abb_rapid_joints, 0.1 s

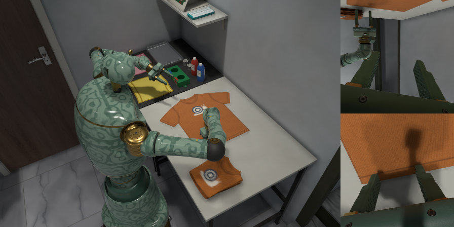R joints 101 42 -108 106 -120 87 -50, 483 -194 839, 0 0 -100, 100 0 0, 56. L joints 35 89 -43 121 -20 34 61, 455 247 993, 44 -86 -25, 89 39 22, 55. Torso joints 262. Base. Camera -41 -961 1990, 26 66 -70, 89 -44 -8
T_ROB_R: MoveAbsJ [101.2,42.1,-107.7,106.1,-120.3,86.7,-50.4], vmax, fine, tool0;
T_ROB_R: g_MoveTo 55.7;
T_ROB_L: MoveAbsJ [34.9,89.4,-42.9,121.3,-20.2,33.7,61.4], vmax, fine, tool0;
T_ROB_L: g_MoveTo 55.0;
Set_torso [262.2];
Set_base [0.0,0.0,0.0];

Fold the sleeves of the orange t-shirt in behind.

T_ROB_R: MoveAbsJ [101.3,42.1,-107.7,106.1,-120.3,86.8,-50.4], vmax, fine, tool0;
T_ROB_L: MoveAbsJ [47.2,81.1,-52.0,118.7,-38.6,47.0,72.0], vmax, fine, tool0;
